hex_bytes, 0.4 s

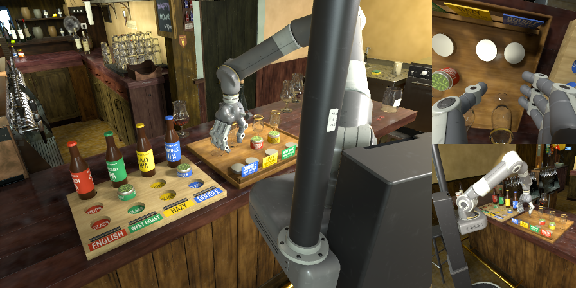R 41 523 1030, -1 100 0, -77 -1 -64, 69, tips 0 -47 176, 30 45 178, 0 45 178, -30 44 178. Base. Camera 622, -2 46 89, 100 4 0

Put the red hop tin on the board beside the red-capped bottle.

79E3177CA8178028F98E2800800800800800800800800800800800800800800800
